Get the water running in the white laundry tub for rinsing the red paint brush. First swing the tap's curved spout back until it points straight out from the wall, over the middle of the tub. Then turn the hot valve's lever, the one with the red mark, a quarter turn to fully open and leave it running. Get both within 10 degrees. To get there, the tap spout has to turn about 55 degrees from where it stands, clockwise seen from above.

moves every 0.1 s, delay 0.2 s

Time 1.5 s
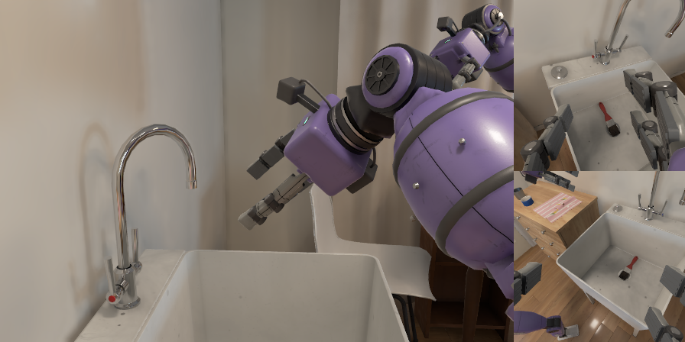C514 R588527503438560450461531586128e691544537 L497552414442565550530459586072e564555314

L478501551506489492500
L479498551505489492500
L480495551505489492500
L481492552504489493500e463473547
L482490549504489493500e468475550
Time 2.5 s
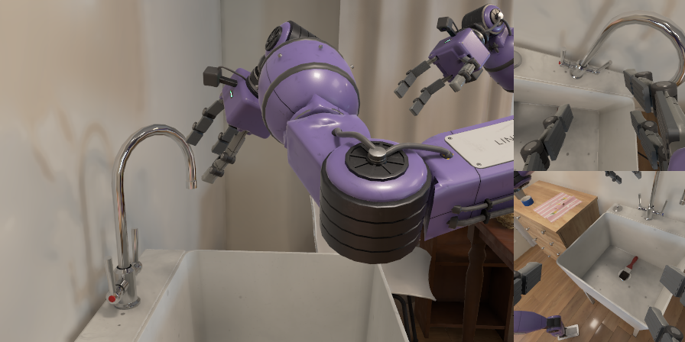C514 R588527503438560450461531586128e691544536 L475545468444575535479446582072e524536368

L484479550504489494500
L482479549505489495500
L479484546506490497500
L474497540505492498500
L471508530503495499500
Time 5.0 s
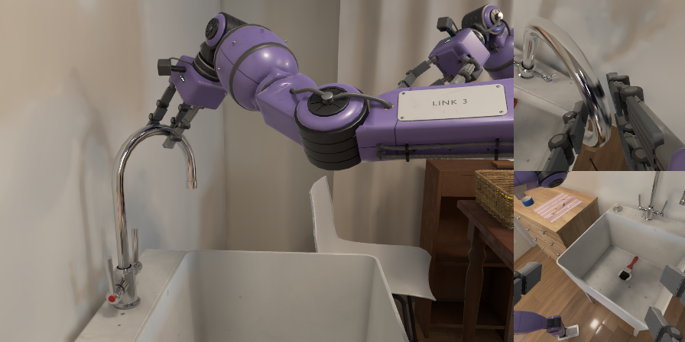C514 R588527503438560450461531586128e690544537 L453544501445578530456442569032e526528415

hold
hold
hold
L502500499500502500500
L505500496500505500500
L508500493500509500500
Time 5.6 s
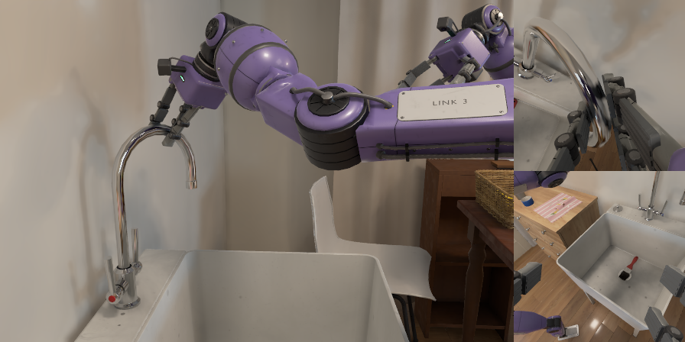C514 R588527503438560450461531586128e690544537 L453544501445578530457443570022e526528415

L510500490500512500500
L512500486500515500500
L512500484500517500500
L512500482500518499500
L511500481500518499500
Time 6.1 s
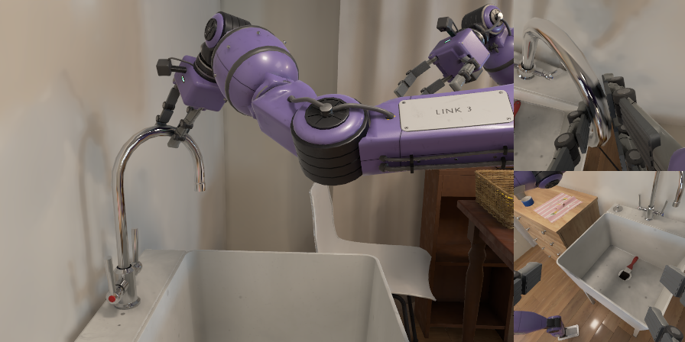C514 R588527503438560450460531586128e691544537 L458544496453578542473442577022e523532401

L509501480500518500500
L507501479500518500500
L506501478500518500500
L504501478500518500500
L502501479499518499500
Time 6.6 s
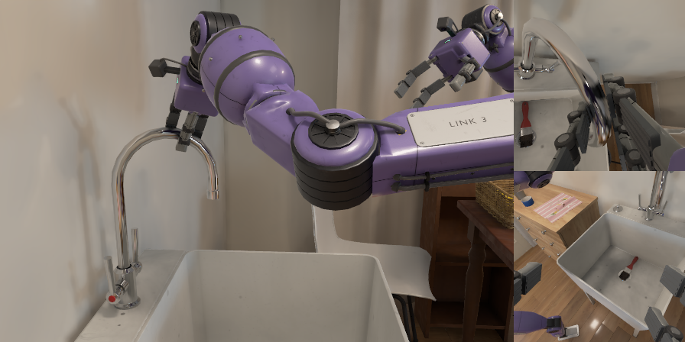C514 R588527503438560450460531586128e691544536 L463544486470577556502442581022e522534386

L501501480499517499500e500500492
L500501482500514500500e500501494
L499501486500511500526
L499501490499507500500
L499501495499503500500
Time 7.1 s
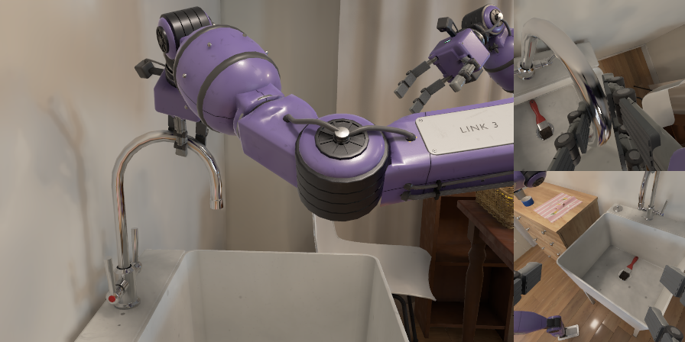C514 R588527503438560450460531586128e691544537 L465544475489577562528442577022e522534381

L499501498
hold
hold
hold
hold
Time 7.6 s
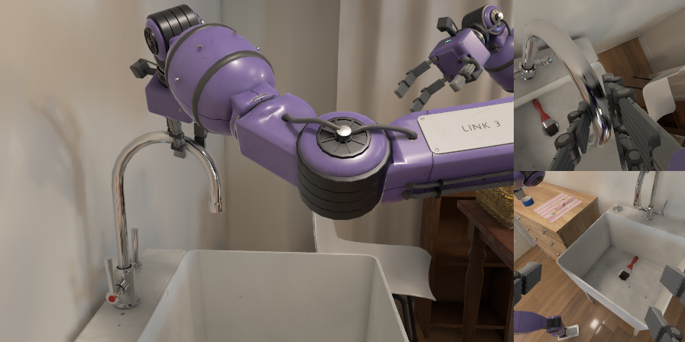C514 R588527503438560450461531586128e690544537 L465544473492578562531443576022e522533380

hold
hold
L501496497
L501492493
L501485486500497499500
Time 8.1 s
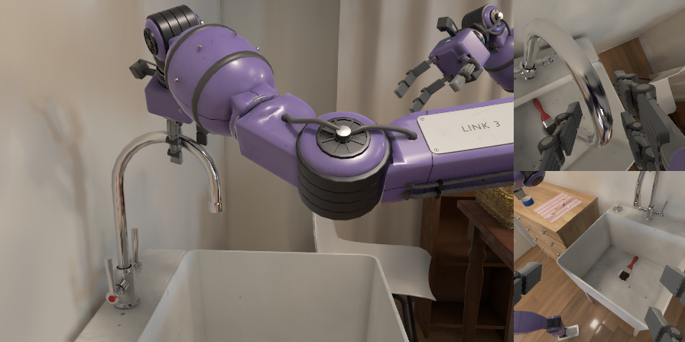C514 R588527503438560450460531586128e690544537 L465544473492578562531443576048e522533380

L501480481499494497500
L500480477498489496500
L499485475497485495500
L496492474498484495500
L493499472498483495500
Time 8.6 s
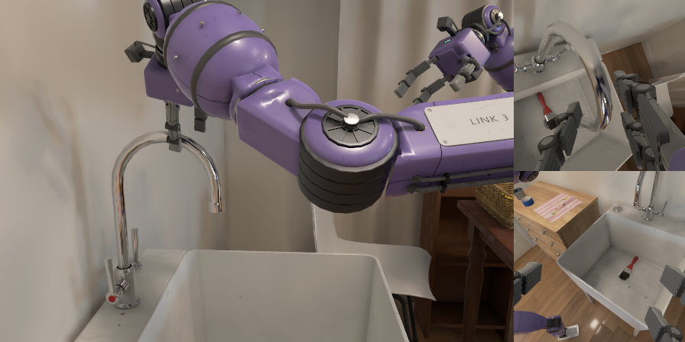C514 R588527503438560450460531586128e691544537 L465535464488580559518443580048e522528372

L491508473498482495500
L489514477499482495500
L488520484499483496500e503507490
L488524488499483496500e503510493
L488527493500482496500
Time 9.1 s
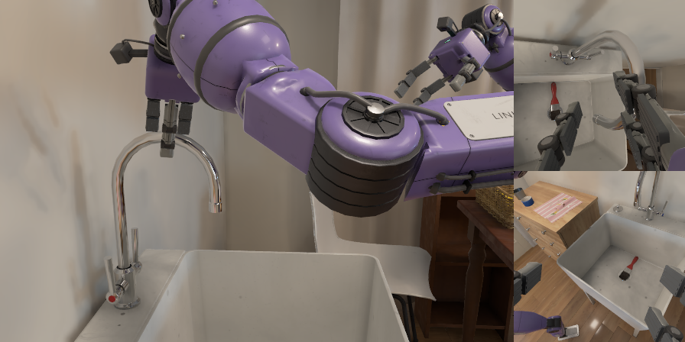C514 R588527503438560450460531586128e691544537 L460538450477583551485445582048e524528362

L488527495500482497500
L489528498500482497500
L489529499501482497500
L488528500502482498500
L489528500502482499500
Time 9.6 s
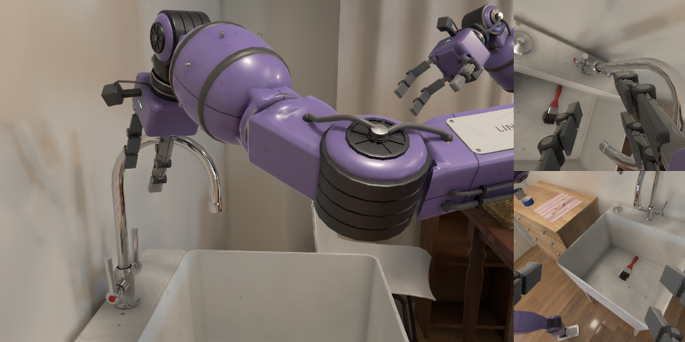C514 R588527503438560450461531586128e690544537 L454553447467585541455447572048e525533362

L489528501502482499500
L489528502502482499500
L488527503502482499500
L488527503503482499500
L488527503504482500500
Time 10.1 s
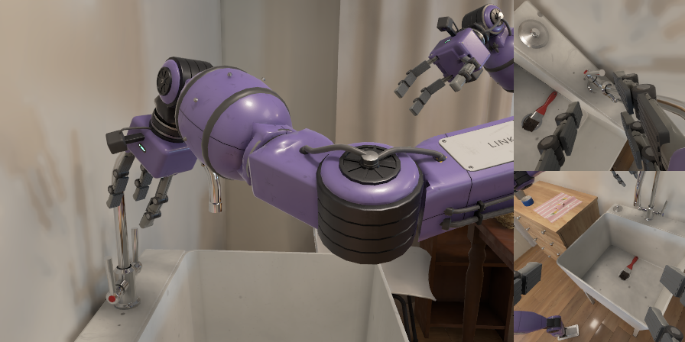C514 R588527503438560450461531586128e690544537 L447570447455584530430446547048e526540366

L487527503503483501500
L486526504503483501500
L486525505504483501500
L486524504504483502500
L485523504504485502500
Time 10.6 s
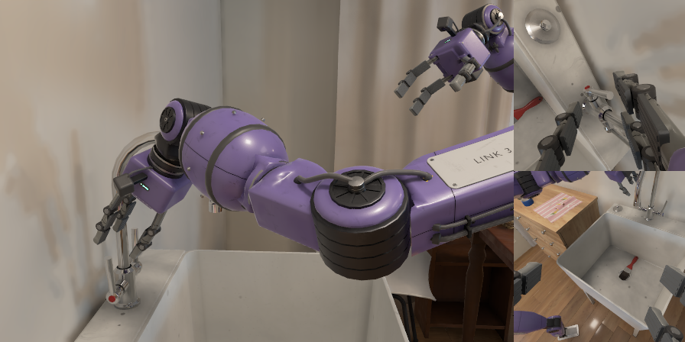C514 R588527503438560450461531586128e690544537 L440584449448583520420444520048e527549374

L485522504503491501500
L487519504501495501500
L489514503
L493510502
L496504500
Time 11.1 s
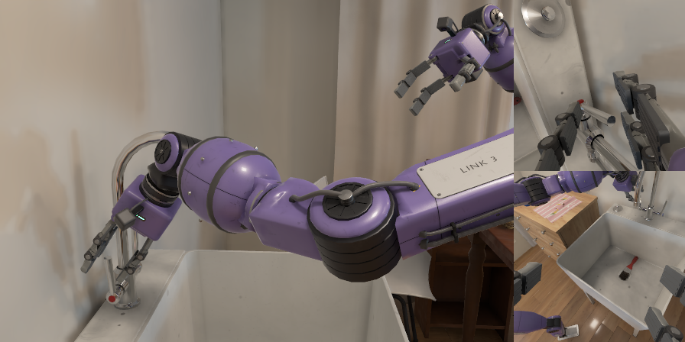C514 R588527503438560450461531586128e690544537 L432596451443581513419442501048e527553384

hold
hold
hold
L503503499501500500500
L506506498
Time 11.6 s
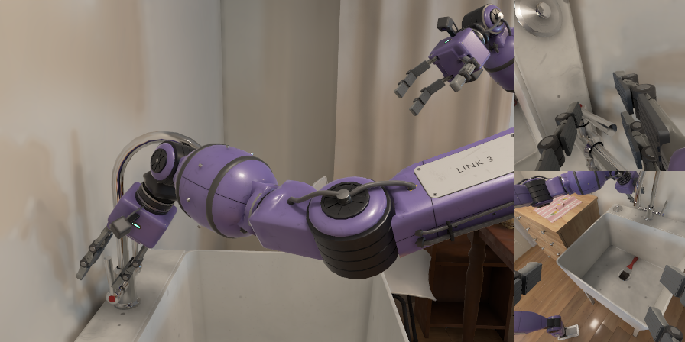C514 R588527503438560450461531586128e691544537 L431597451442580514419442502048e527553385

L511505497500500499500
L516501498500500498500
L523503497500501497500
L526506497499501497500
L526510497499500496500
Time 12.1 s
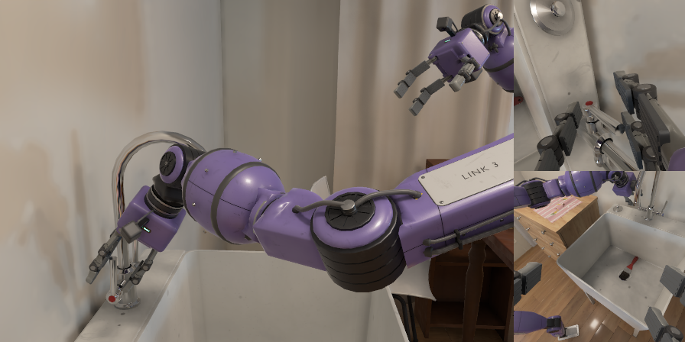C514 R588527503438560450460531586128e690544536 L438599450444582515418443501049e529555379

L525514497500501495500
L522519498499501495500
L518522498499501495500
L514522499499501495500
L509521499499500496500
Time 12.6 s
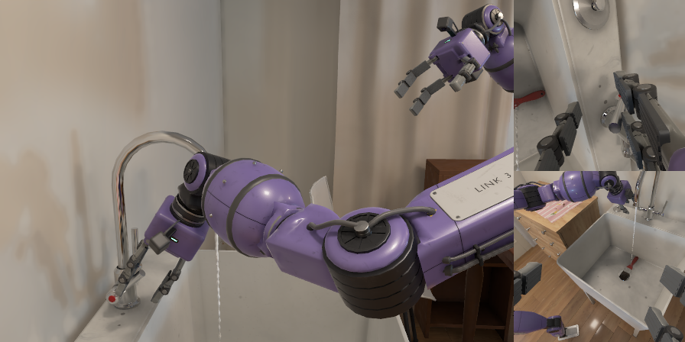C514 R588527503438560450460531586128e690544536 L450606449449585515414448502049e531560373

L505517500499500497500
L502513500
L500508500
L500505500
hold
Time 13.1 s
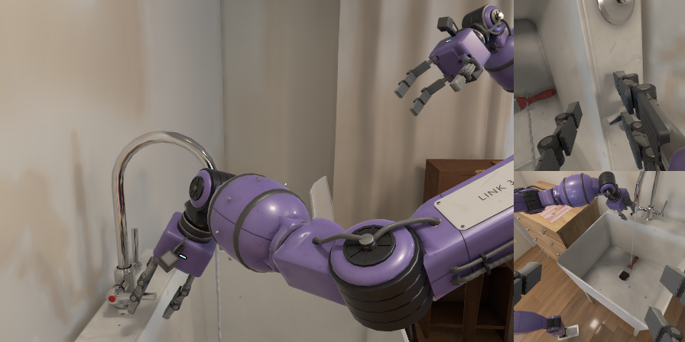C514 R588527503438560450460531586128e690544537 L453612449452587515413451502048e533562372

hold
hold
hold
L502500499
L505495497499500499540
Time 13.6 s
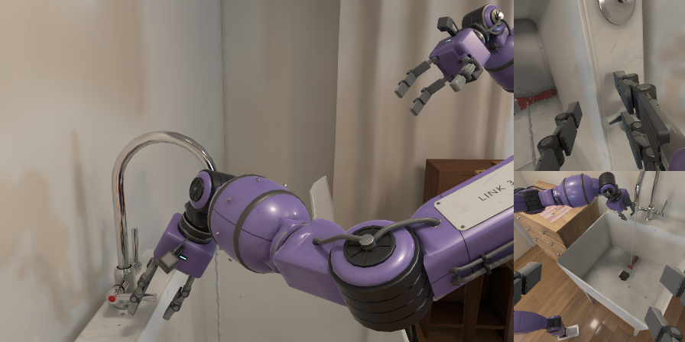C514 R588527503438560450461531586128e691544537 L453612449452587515413451502048e533562372

L510486493499500500540
L516477490500500500540e502496482
L523472485500500500540
L528470481500500499540
L530469479500501499540
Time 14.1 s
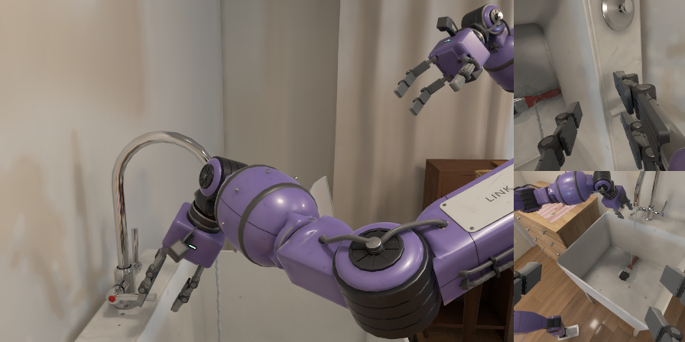C514 R588527503438560450460531586128e691544536 L460603444452587514413451502056e533560364

L532472479500500500540
L529478482499500500538
L524483485
L516489490500500499500
L510495494
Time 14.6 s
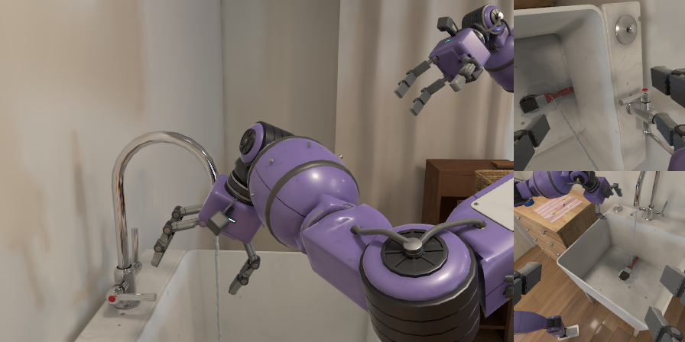C514 R588527503438560450460531586128e691544536 L477589434452586514413451503128e536554349

L504498497
L501499499
hold
hold
hold
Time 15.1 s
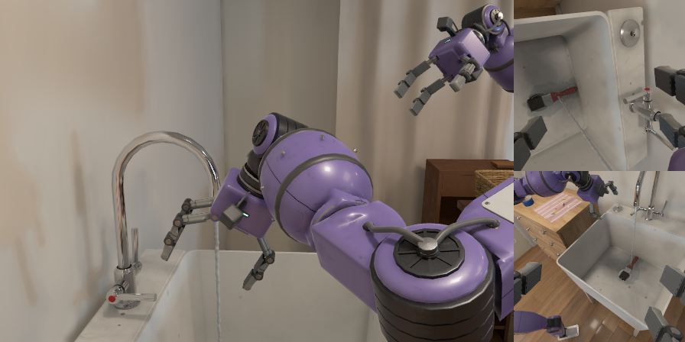C514 R588527503438560450460531586128e691544536 L479588432452587514413452503128e537553346

hold
hold
hold
hold
hold
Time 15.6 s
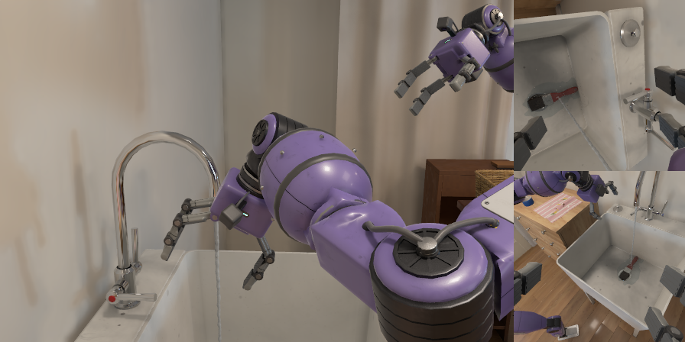C514 R588527503438560450461531586128e691544536 L479588432452587514413452503128e537553347

hold
hold
hold
hold
hold
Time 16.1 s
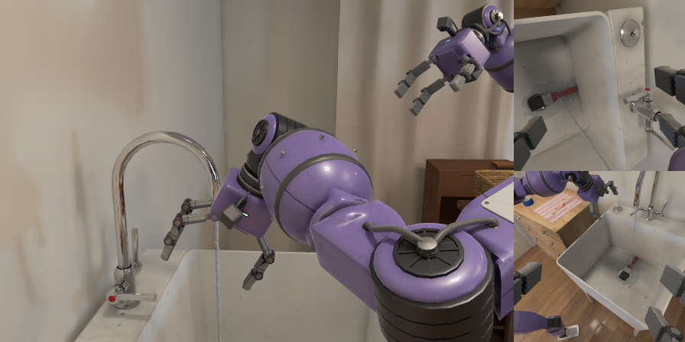C514 R588527503438560450461531586128e691544536 L479588432452587514413452503128e537553347

hold
hold
hold
hold
hold
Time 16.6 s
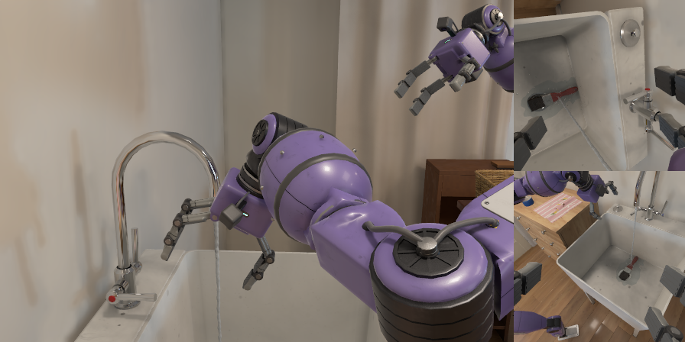C514 R588527503438560450461531586128e691544536 L479588432452587514413452503128e537553347

hold
hold
hold
hold
hold
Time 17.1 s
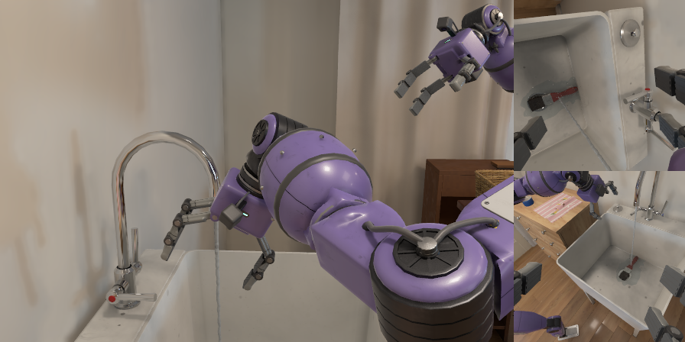C514 R588527503438560450461531586128e691544536 L479588432452587514413452503128e537553347

done
